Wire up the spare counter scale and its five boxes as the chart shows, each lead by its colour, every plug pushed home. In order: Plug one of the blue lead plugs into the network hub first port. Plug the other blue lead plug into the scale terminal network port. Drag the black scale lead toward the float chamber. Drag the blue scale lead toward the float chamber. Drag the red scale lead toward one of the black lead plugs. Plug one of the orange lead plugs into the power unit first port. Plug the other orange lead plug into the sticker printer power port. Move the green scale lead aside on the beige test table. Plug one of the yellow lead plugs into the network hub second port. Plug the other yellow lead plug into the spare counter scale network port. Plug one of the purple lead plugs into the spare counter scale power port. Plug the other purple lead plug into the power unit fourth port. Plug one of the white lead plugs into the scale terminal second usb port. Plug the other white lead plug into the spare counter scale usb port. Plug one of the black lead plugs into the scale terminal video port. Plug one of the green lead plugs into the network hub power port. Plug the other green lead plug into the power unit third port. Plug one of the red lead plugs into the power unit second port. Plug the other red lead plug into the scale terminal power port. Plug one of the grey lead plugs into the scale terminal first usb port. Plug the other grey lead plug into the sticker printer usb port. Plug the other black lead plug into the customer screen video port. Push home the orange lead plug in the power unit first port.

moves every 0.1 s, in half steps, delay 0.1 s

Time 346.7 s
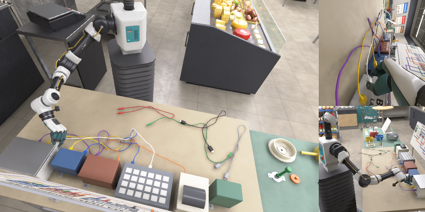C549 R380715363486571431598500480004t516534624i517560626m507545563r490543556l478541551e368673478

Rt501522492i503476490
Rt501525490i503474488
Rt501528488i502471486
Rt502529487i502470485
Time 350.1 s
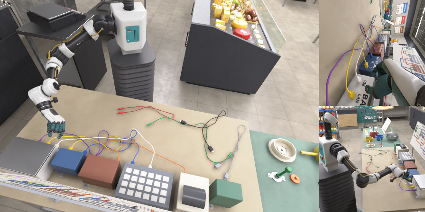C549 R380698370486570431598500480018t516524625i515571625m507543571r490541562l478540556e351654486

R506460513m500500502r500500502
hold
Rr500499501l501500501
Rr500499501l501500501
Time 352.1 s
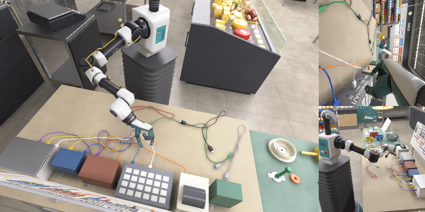C549 R513691356521571433595500530019t515524625i515571625m507543574r490541566l479539560e433645438

B515529557
B512524547
B509518536
B506511523
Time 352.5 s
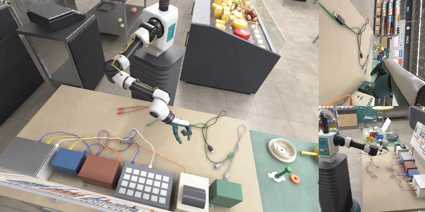C549 R551692363531571436590500544019t515524625i515571625m507543574r490541566l479539560e455645434

B503505510
hold
hold
hold
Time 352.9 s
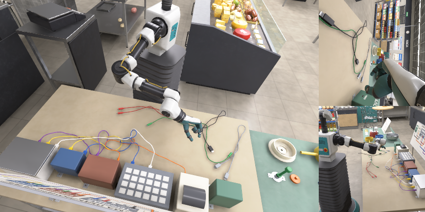C549 R561692366533571438588500547018t515524625i515571625m507543574r490541566l479539560e462645433

hold
hold
hold
hold
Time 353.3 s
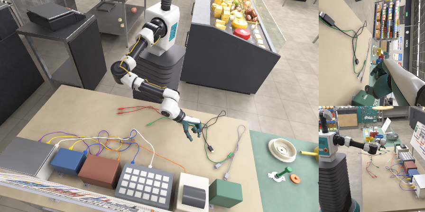C549 R561691367534571438588500547018t515524625i515571625m507543574r490541566l479539560e462645434

R517508506500504500500
R539518512500506500500
R558530516500508500500
R568536518498508500500
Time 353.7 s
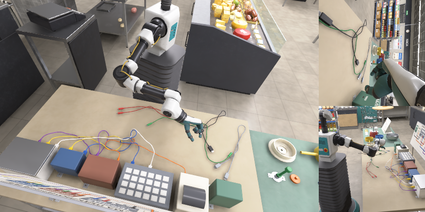C549 R564694367532571437589500545018t515524625i515571625m507543574r490541566l479539560e466656436

R576542521500506500500
R578544521500506500500
R572542518498506500500
R562540517498506500500
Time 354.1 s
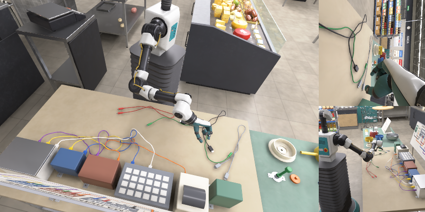C549 R581704371529571436591500541018t515524625i515571625m507543574r490541566l479539560e491681446

R546534515498506500500
R531528512500506500500
R515516506
R504504503500502500500
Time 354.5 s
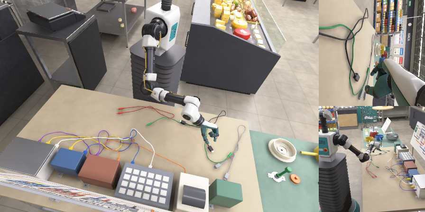C549 R589711373526571435593500537018t515524625i515571625m507543574r490541566l479539560e500686450

R500496502
hold
R500498502
R502514498498496500500
R503532492498492500500
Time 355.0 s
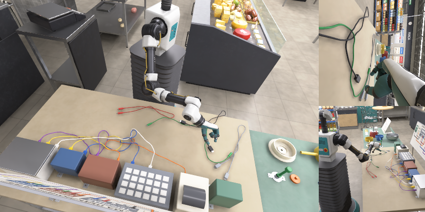C549 R590712373526571434593500537018t515524625i515571625m507543574r490541566l479539560e502687451

R503546490500494500500
R503548492500496500500
R503542496
R502528500
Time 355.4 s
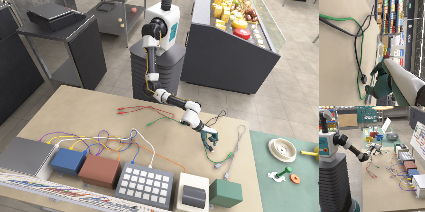C549 R591721371528571435591500540018t515524625i515571625m507543574r490541566l479539560e505687451

R500512502
hold
Rt501500500
hold
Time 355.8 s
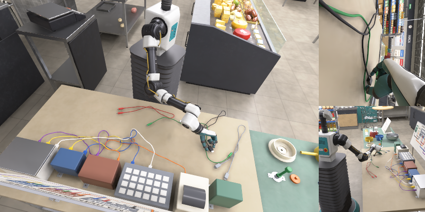C549 R591725370529570435591500541018t514524625i515571625m507543574r490541566l479539560e506687452

Rt501506500i500496500
hold
Ri500496500
Rt501505500i500495500
Rt501505500
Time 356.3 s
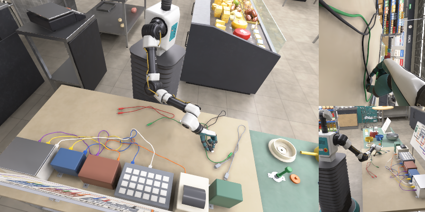C549 R591725370529570435591500541012t514529625i515568625m507543574r490541566l479539560e506687452

Rt501505500i501495500
Rt501506500i501494500
Rt501506500i501494500
Rt501504499i501495499
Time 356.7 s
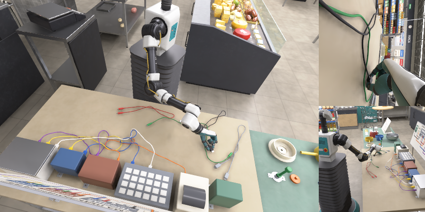C549 R591725370529570435591500541006t514533625i515565626m507543574r490541566l479539560e506687452

Rt502510496i502489496m500500498r500500498l500500498
Rt502516494i503483494m500500497r500500497l501500497
Rt502518494i503482494m500500497
Rt502518494m500500497r500500497l501501497
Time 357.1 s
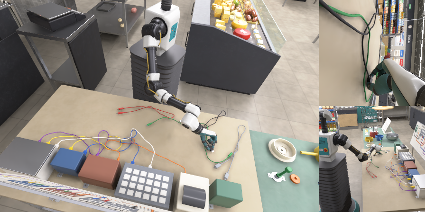C549 R591725370529570435591500541005t514534624i515564625m507543572r490541564l479539558e506687452

R500490502m500500497r500500497
R500478502t502517494m500500497l500500498
R500462502t502515495i502485495m500500497r500500497l500500498
R499452504t501509497i501490497m500500497l500500498
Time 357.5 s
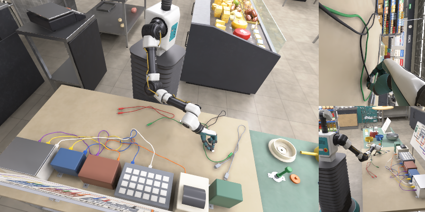C549 R591723370529571435591500541004t514534624i515564625m507543568r490540561l479540555e506687451

R497452504t501507498i501492498m500500497r500501497l500501498
R498456502t501508498m500500497l500501498
R500474502m500501498
R502488502r500501499l500501499
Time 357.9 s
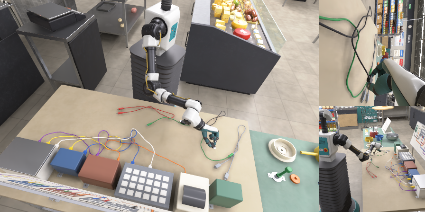C549 R591714370529571435591500541005t514533625i515564625m507544564r490541558l478541552e504686450

hold
hold
hold
hold
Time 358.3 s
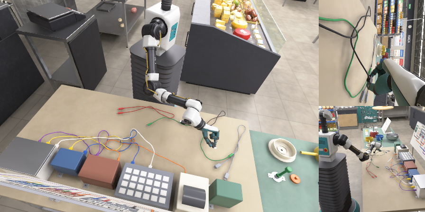C549 R591714370529571435591500541006t514533625i515564625m507544564r490542557l478542552e504685449

R499510504
R499526504
R499536504
R498536502
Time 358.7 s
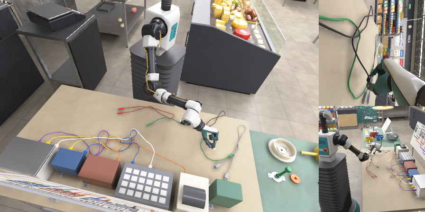C549 R591719370529571435591500541006t514533625i515564625m507544564r490542557l478542552e505686451

R498530502
R498520502
R499508504
hold
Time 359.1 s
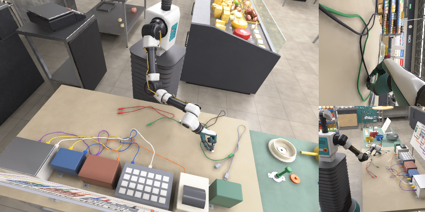C549 R591724370529571435591500541006t514533625i515564625m507544564r490542557l478542552e506687451

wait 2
Rt501504499i501496499
Rt501500500i500499500
Rt500498500i500502500
Rt500496500i500504500
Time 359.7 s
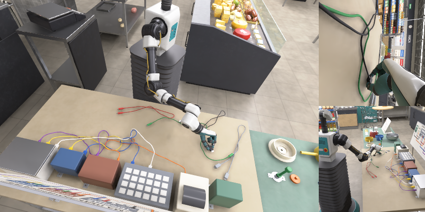C549 R591725370529571435591500541008t515532625i515565626m507544564r490542557l478542552e506687452

Rt500490500i500508500m500500502r500500502l500499501
R500496502i500506500m500499506l500498503
Rt500495500i500502500m499499507r500499506l500499502
Rm499500506r500499504l501499505
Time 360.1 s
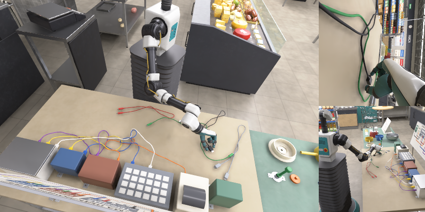C549 R591725370529571435591500541020t515523625i515572626m507543569r490542560l478540554e506687452

Rm499500505r499500504
Rm500500502r500500502l501499504
R499488504m500500502r500500502l500500502
R499476504l500500502
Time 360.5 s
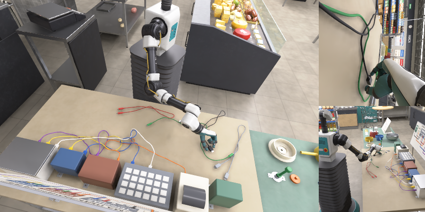C549 R591724370529571435591500541019t515523625i515571626m506543573r490541564l479539558e506687452

R497462506r500499501l500500501
R495448509r500499501
R494442511
R494448511r500500501
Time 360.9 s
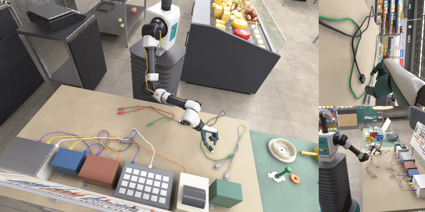C549 R591716371529570435591500541019t515523625i515571626m506543574r490540565l479539559e504687451

R497464510
R497480506
R499492504
hold
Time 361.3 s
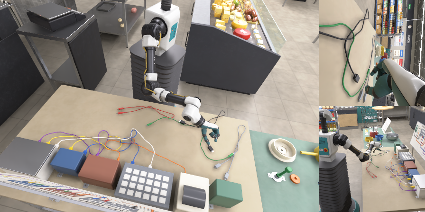C549 R590711373529571435591500541019t515523625i515571626m506543574r490540566l479539559e501686450

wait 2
R500516498500498500500
R503538494
R505552493500498500500
R505552495
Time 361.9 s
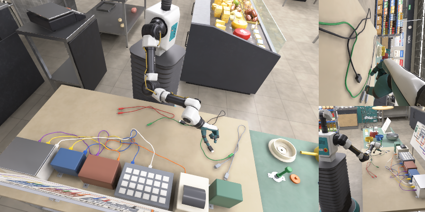C549 R591716372529571436591500542019t515523625i515571626m506543574r490540566l479539559e504686450

R502542498
R500528502
R498512502
hold
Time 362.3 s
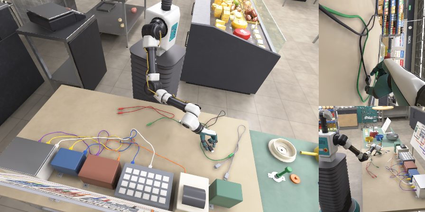C549 R591725371530571436591500542019t515523625i515571626m506543574r490540566l479539559e506687451

Ri500499500
hold
Rt501506500i500494500
hold
Rt501507500i500493500
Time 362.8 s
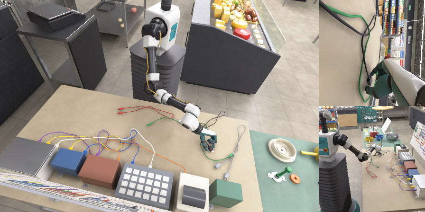C549 R591725371530571436591500542016t514526625i515569626m506543574r490540566l479539559e506687451

Rt501506500i501493500
Rt501506499i501492499
Rt501506499i501492499
Rt501502499i501495499
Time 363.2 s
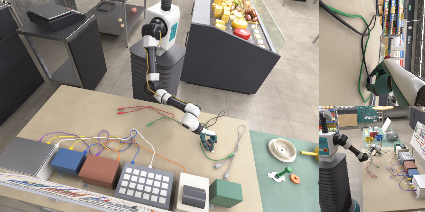C549 R591725371530570436591500542008t515531625i515564626m506543574r490540566l479539559e506687451

Rt501508498i502490497m500500499r500500499l500500499
Rt502515496i503484495m500500497r500500497l500500497
Rt502519494i503481493l501500497
Rm500500497r500500497
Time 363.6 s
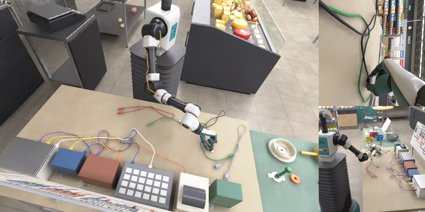C549 R591725371530570436591500542006t515532625i515562626m506544573r490540565l478539558e506687451

R497490504m500500497r500500497l501501498
R500478502m500500497r500500497l500500498
R500462502t502515495i503484495m500500497r500500497l500500498
R500452502t501510497i502489497m500500497r500500497l500500498
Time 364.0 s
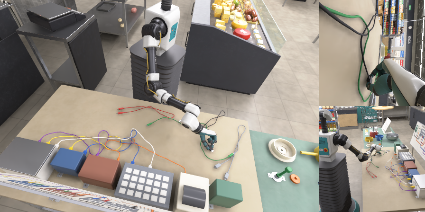C549 R591723371530571436591500542005t515533624i515562626m506544569r490540561l479540555e505687451

R499452504t501508498i501491498m500500497l500501498
R500458502m500500497r500501498l500501498
R500472502i501490497
Rm500501498l500501499
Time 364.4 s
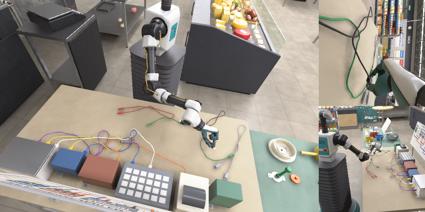C549 R591714371529571436591500542006t515532625i515562626m506544565r490541558l479541552e504685449

Rr499501499
hold
hold
hold
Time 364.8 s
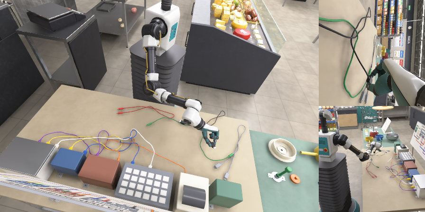C549 R591714371529571436591500542007t515532625i515562626m506545563r490541557l478541552e504685449

hold
R492488499500508500500t501511497i502489497r500501500
R478480495500518500500t501515495i502486495r500501499
R450478483500524500500
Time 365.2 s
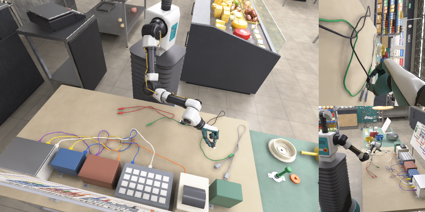C549 R589712370526571434593500536006t515532625i515562626m506545563r490542557l478541552e502686449

R421482471500526500500i502485495r500501499l500500499
R405486460500526500500m500500499
R401490458500524500500
R401494456498522500500
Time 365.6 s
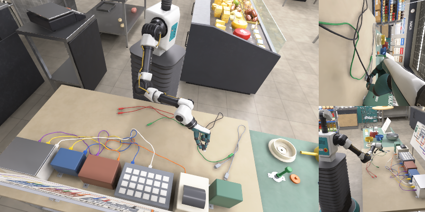C549 R573710363515571431598500521006t515532624i515562626m506545563r490543556l478541551e491683447

R401498456498520500500
R400500453500520500500
R400502451500522500500
R402504448500522500500
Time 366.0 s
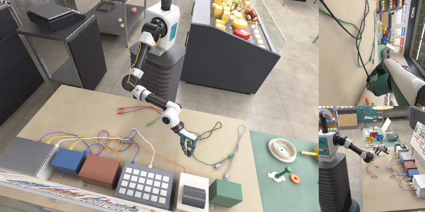C549 R549711352503571430600500504006t515532624i515562626m506545563r490543556l478541551e470671443

R407508446500522500500
R419508444498524502500
R433510448498524502500
R458510458498520500500t502516495i503484495
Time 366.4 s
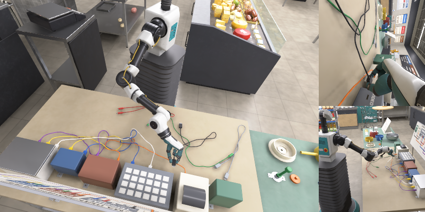C549 R533713342493571430599500490006t515532624i515562626m506545563r490543556l478541551e466666441

R476510470500516500500t501515495i502485495
R492504487500510502500t502516495i503484495
Rt501514495i502485495
hold
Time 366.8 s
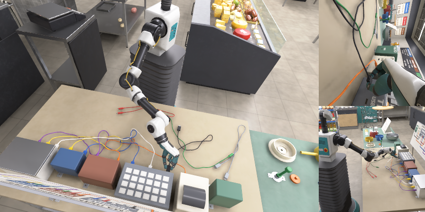C549 R528715336486571431598500480006t515533624i516562626m506545563r490543556l478541551e470668441

Rt501514496
hold
hold
hold
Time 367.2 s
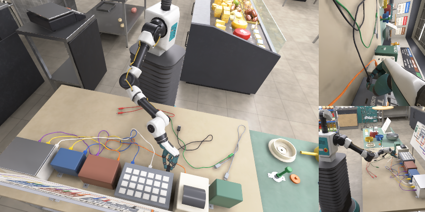C549 R528715336486571431598500480006t515532624i515562626m506545563r490543556l478541551e471669441

R502494502
hold
R501496504
hold
hold
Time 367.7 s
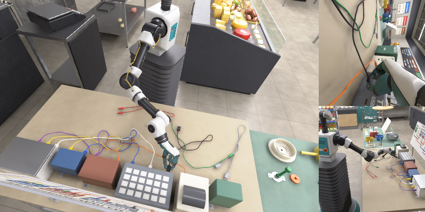C549 R528715336486571431598500480006t515532624i515562626m506545563r490543556l478541551e471669441

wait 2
R497496495500500498500
R495496489
R496496487
R497496492
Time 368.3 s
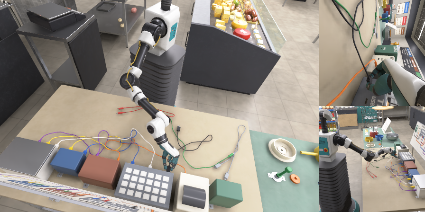C549 R528715334486571431598499480006t515532624i515562626m506545563r490543556l478541551e472669441

R497496493
R497496493
R497496493
R495496495t501518494i503482494
